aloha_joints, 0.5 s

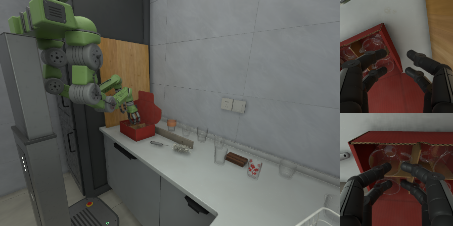R joints -29 -10 59 52 27 -114 -19, 512 -17 132, 21 -10 -97, 12 99 -8, 15, tips 19 -15 146, 18 15 146, -18 15 146, -18 -16 146. L joints -3 -11 59 69 51 -136 -68, 533 172 210, 18 -1 -98, 52 85 9, 34, tips 18 25 147, 18 -25 147, -18 -25 147, -18 25 147. Torso joints 774. Base. Camera -277 -951 554, 77 57 -27, 60 -80 4
[-0.058, -0.190, 1.038, 1.198, 0.887, -2.370, -1.178, 0.27, 0.018, 0.025, 0.147, 0.018, -0.025, 0.147, -0.018, -0.025, 0.147, -0.018, 0.025, 0.147, -0.501, -0.167, 1.033, 0.902, 0.465, -1.993, -0.326, 0.12, 0.019, -0.015, 0.146, 0.018, 0.015, 0.146, -0.018, 0.015, 0.146, -0.018, -0.016, 0.146, 0.774, 0.000, 0.000, 0.000]

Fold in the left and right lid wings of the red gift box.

[0.043, 0.355, 1.026, 0.695, 1.300, -2.728, -1.654, 0.28, 0.018, 0.026, 0.147, 0.018, -0.026, 0.147, -0.018, -0.026, 0.147, -0.018, 0.026, 0.147, -0.133, -0.301, 1.244, 1.068, 0.932, -2.232, -1.015, 0.29, 0.019, -0.026, 0.146, 0.018, 0.026, 0.146, -0.018, 0.026, 0.146, -0.018, -0.026, 0.146, 0.773, 0.000, 0.000, 0.000]
